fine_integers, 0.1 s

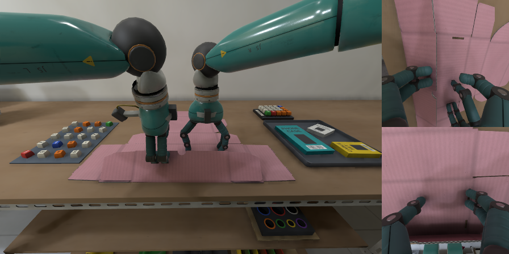R 548 -40 19, 1 -1 -100, 1 -100 1, 77, tips 0 -48 145, 12 47 146, -12 46 147. L 503 70 53, 33 -1 -94, 94 0 33, 45, tips 0 33 129, 12 -30 130, -12 -30 130. Base. Head 0 28. Camera 197 0 272, 88 0 -47, 0 -100 0
54812,-3993,1889,31300,141,115,7744,0,-4786,14538,1151,4704,14642,-1151,4630,14654,50344,6961,5290,20387,20311,3434,4525,0,3259,12937,1152,-2992,12962,-1151,-2960,12962,0,0,0,16,4891

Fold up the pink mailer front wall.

54695,-3966,297,31158,247,89,8289,0,-5334,14585,1151,4677,14623,-1152,4707,14758,50650,7027,5087,20345,20289,3488,4496,0,3354,13090,1152,-3041,13263,-1151,-3060,13264,2,-14,-1,25,4889
